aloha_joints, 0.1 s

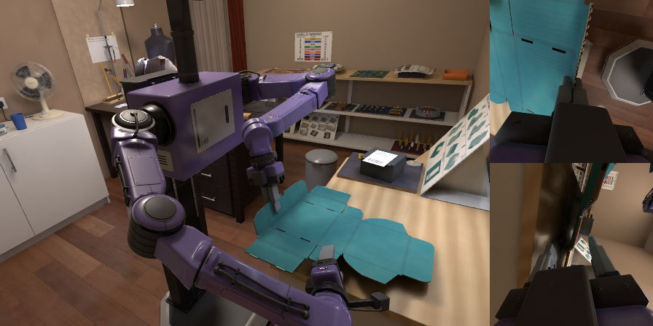R joints 70 39 84 54 15 -99 168, 551 -160 56, -23 93 -27, -39 16 91, 56. L joints 96 16 77 124 -87 -88 49, 352 -57 88, 31 -17 -94, -95 -3 -31, 7. Torso joints 719. Base. Camera 678 -673 573, -50 75 -44, 85 53 -7
[1.675, 0.276, 1.341, 2.158, -1.515, -1.539, 0.848, 0.07, 1.221, 0.685, 1.474, 0.934, 0.258, -1.733, 2.931, 0.60, 0.719, 0.000, 0.000, 0.000]

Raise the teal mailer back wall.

[1.673, 0.280, 1.341, 2.159, -1.519, -1.535, 0.846, 0.00, 1.223, 0.634, 1.455, 0.950, 0.235, -1.645, 2.901, 0.56, 0.719, 0.000, 0.000, 0.000]
